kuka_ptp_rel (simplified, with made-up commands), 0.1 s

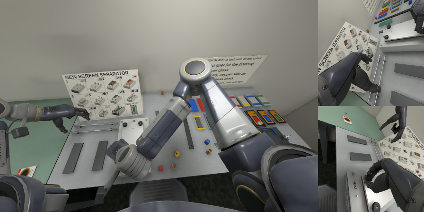R joints -15 94 -109 116 45 -71 95, 233 148 114, 0 0 -100, 64 77 1, 16, tips 13 31 124, 24 63 125, 6 61 125, -10 43 56, -22 42 51. L joints 85 55 -57 101 85 -99 -44, 394 359 172, 0 0 -100, -65 76 0, 86, tips 15 4 125, 23 -97 126, 7 -97 125, -10 -40 66, -22 -39 60. Torso joints 568. Base. Head -6 52. Camera 109 -6 623, 62 -6 -79, -10 -99 0

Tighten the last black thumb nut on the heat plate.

R: PTP_REL {A1 0.37, A2 0.23, A3 0.20, A4 0.26, A5 0.23, A6 0.05, A7 -0.20}
R: GRIP(16.2)
R: SET_thumb({thumb_x -2.0, thumb_y -3.2, thumb_z 0.6})
R: SET_index({index_x 0.2, index_y 1.7, index_z 0.5})
R: SET_middle({middle_x 0.1, middle_y 2.6, middle_z 1.0})
L: PTP_REL {A1 -0.03, A2 0.01, A3 -0.01, A4 0.03, A5 -0.02, A6 0.01, A7 0.06}
L: GRIP(86.0)
